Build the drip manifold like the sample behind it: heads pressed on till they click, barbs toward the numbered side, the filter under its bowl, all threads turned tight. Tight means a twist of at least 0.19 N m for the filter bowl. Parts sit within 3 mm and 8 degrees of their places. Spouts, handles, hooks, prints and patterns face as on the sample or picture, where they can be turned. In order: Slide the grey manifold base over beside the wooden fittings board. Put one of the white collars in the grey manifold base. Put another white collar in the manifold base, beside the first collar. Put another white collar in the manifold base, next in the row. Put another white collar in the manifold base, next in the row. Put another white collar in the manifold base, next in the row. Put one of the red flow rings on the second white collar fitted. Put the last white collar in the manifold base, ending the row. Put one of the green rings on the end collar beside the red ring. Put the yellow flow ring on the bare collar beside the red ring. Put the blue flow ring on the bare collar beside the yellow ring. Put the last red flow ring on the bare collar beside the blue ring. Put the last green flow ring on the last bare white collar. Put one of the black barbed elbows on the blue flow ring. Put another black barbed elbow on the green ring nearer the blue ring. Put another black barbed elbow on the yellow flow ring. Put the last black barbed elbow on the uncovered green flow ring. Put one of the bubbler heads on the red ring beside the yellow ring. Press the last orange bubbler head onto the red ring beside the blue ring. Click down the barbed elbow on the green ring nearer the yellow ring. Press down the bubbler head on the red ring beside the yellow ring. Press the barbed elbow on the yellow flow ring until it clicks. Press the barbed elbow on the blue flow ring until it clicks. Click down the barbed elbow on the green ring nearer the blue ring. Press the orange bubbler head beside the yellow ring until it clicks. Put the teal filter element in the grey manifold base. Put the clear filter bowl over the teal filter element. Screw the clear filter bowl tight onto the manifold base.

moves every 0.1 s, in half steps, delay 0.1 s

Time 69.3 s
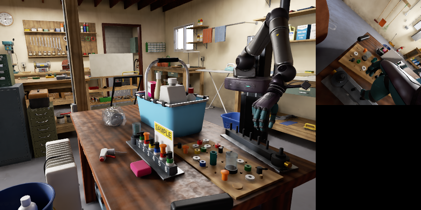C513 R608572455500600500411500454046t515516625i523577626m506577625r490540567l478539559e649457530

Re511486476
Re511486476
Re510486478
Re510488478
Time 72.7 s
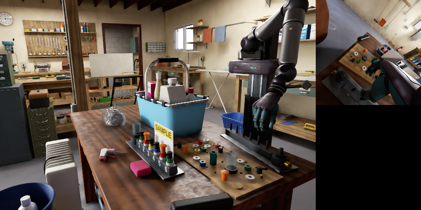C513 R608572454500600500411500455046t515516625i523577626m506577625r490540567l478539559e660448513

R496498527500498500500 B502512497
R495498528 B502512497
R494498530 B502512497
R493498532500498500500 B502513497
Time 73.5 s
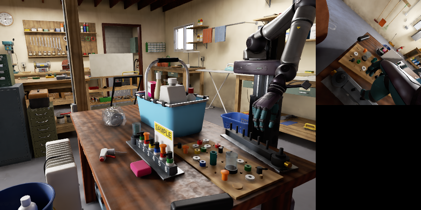C513 R608571455500600500411500455046t515516625i523577626m506577625r490540567l478539559e669448505

R492498536 B503515496
R495498535500498500500 B503516496
R494498537 B503516496
R491498538500498500500 B502516496
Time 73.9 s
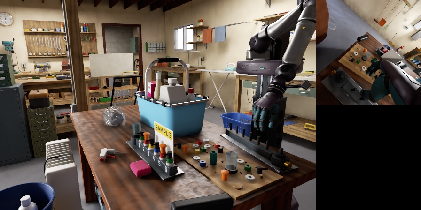C513 R608571454500600500411500455046t515516625i523577626m506577625r490540567l478539559e675449499

R493498539 B502516496
R492498540500498500500 B503516496
R493498539 B503517496
R493498539500498500500 B503517495
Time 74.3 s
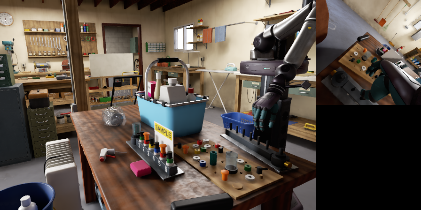C513 R608571455500600500411500455046t515516625i523577626m506577625r490540567l478539559e681450493

R493498539 B503517495
R494500540500496500500e535528502 B503517496
R492498540 B503517496
R493498539 B503517495
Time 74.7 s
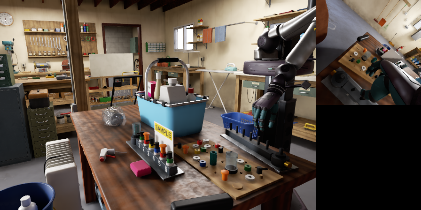C513 R608571455500600500411500455046t515516625i523577626m506577625r490540567l478539559e687454486

R492498540500498500500 B503517495
R493500539 B503517496
R492498540499498502500 B503517496
R493498539 B503517496
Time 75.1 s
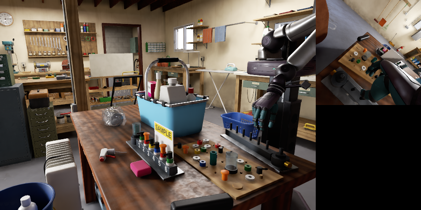C513 R608571455500600500411500455046t515516625i523577626m506577625r490540567l478539559e693458479

R493498539500498500500 B503516496
R493500539500498500500 B503516496
R491500538500498500500e516526499 B503516495
R491498538500498500500 B503516495
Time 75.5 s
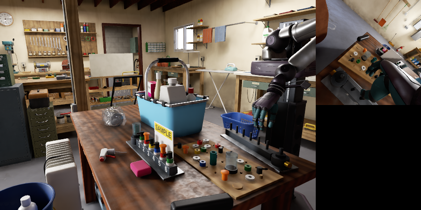C513 R608571455500600500411500455046t515516625i523577626m506577625r490540567l478539559e698462471

R492498536 B503516496
R494498537500498500500 B503516497
R493500534500496500500 B503515496
R493500534 B502515496
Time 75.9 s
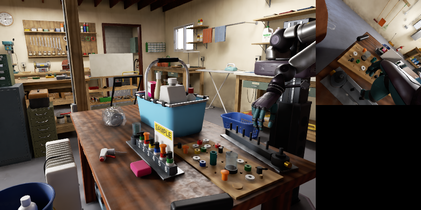C513 R608571455500600500411500455046t515516625i523577626m506577625r490540567l478539559e701466464

R493498534 B502514496
R494498533e506526499 B503514496
R494498533500498500500e501524498 B503514497
R493500532e499524497 B502513497
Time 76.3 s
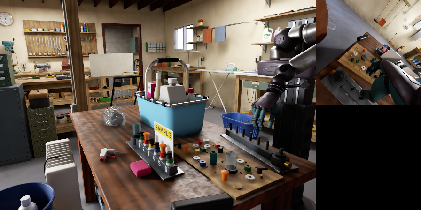C513 R608571455500600500411500455046t515516625i523577626m506577625r490540567l478539559e702470457

R494498530 B502512497
R494498530 B502512497
R493500527498498499500 B502512497
R496500527 B502511497
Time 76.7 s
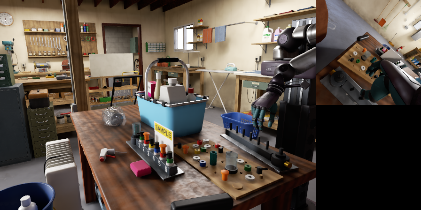C513 R608571455500600500411500455046t515516625i523577626m506577625r490540567l478539559e703474451

R496500527500498500500 B502510497
R496498524 B502510497
R496498524e496518499 B501509498
R495498521 B501508498
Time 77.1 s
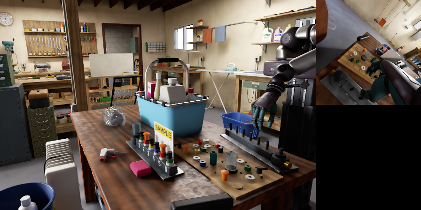C513 R608571456500600500411500455046t515516625i523577626m506577625r490540567l478539559e702476445

R498500520500498500500 B501508498
R497500518 B502508498
R496500517 B501507498
R497498515 B501506498
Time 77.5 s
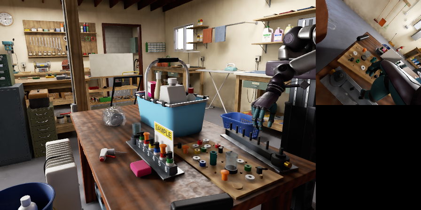C513 R608571456500600500411500455046t515516625i523577626m506577625r490540567l478539559e702479441

R497498515 B501505499
R498498513 B501504499
R498500511 B501503499
R499500509 B500503499
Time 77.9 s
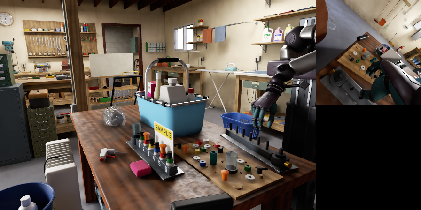C513 R607571456500600500411500455046t515516625i523577626m506577625r490540567l478539559e701480439

R500500507
R501498506 B500502500
R501498506
hold
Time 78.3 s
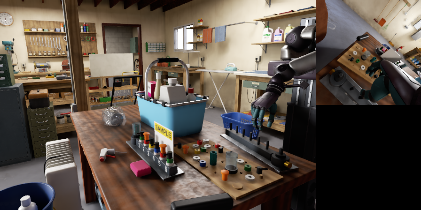C513 R608571456500600500411500455046t515516625i523577626m506577625r490540567l478539559e701480438

hold
R501498503
R501494503
R501488503
R501470503
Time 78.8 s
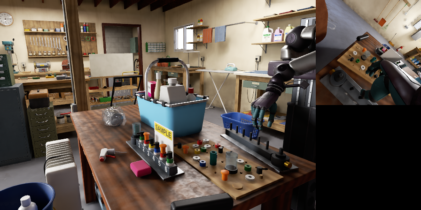C513 R608571456500600500411500455046t515516625i523577626m506577625r490540567l478539559e701480437

R499452502e505450503
R499436502e504436508
R501430503e506428512
R501434503e505428513
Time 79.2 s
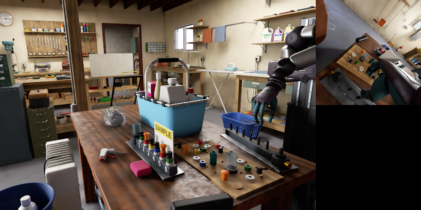C513 R607564456500600500411500455046t515516625i523577626m506577625r490540567l478539559e701473438

R501444503e504438515
R501458503
R501472503
hold
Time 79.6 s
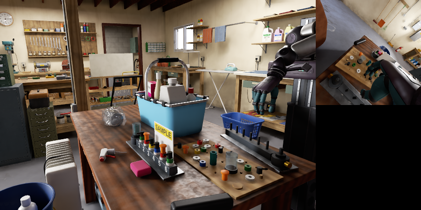C513 R607554456500600500411500455046t515516625i523577626m506577625r490540567l478539559e702462440

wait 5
R499500502
hold
hold
hold
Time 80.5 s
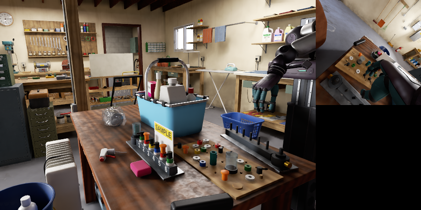C513 R607553456500600500411500455046t515516625i523577626m506577625r490540567l478539559e702460441

R501500503
R501502503
R497504505
R491510506502500501500e482498495
R485516511503500499500e468494490
R479522512506500499500e454490490
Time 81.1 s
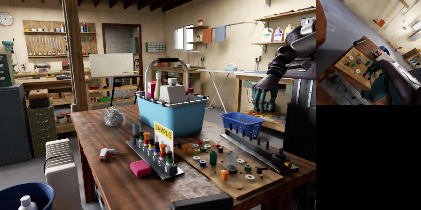C513 R607554456500600501411500455046t515516625i523577626m506577625r490540567l478539559e701461440

R476528517506500499500e443490487
R470534518506500499500e433488485
R467540523507500497500e417488486
R463544525507500497500e409488488
